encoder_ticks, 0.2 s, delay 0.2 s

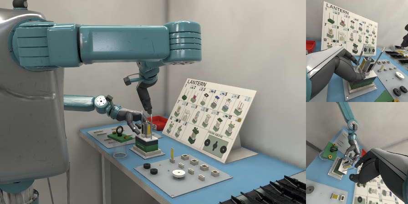R joints 98 28 -102 109 68 -42 12, 465 5 198, 22 -3 -97, 26 97 3, 15, tips 15 26 124, 16 68 125, 7 44 74. L joints 24 38 -37 94 78 -26 26, 504 107 82, 0 -85 -53, -100 2 -3, 19, tips 15 -22 125, 16 -70 125, 6 -44 74. Torso joints 342. Base. Camera -88 -911 455, 52 83 -21, 85 -53 1
3162,2368,889,3283,2824,1565,2181,15,15,26,124,16,68,125,7,44,74,2317,2477,1621,3118,2933,1748,2348,19,15,-22,125,16,-70,125,6,-44,74,342,0,0,2048

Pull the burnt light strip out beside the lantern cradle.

3162,2241,897,3140,2976,1586,1955,8,15,28,124,16,66,125,6,43,75,2326,2487,1603,3118,2940,1761,2354,20,15,-22,125,16,-71,125,6,-44,74,342,0,0,2048
